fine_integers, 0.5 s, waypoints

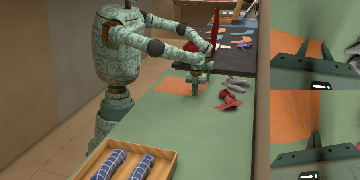R 558 -141 813, 1 0 -100, 100 0 1, 2. L 569 128 817, 0 0 -100, 100 -2 0, 45. Base. Camera 803 -1813 1512, -32 87 -38, 94 35 0
55846,-14145,81342,22130,22175,37,153,56858,12833,81675,22415,21958,-31,4500,0,0,0

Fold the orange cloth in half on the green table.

55806,-14168,81078,22118,22187,0,0,56725,12830,80971,22426,21962,-29,3997,-5,-1,-1
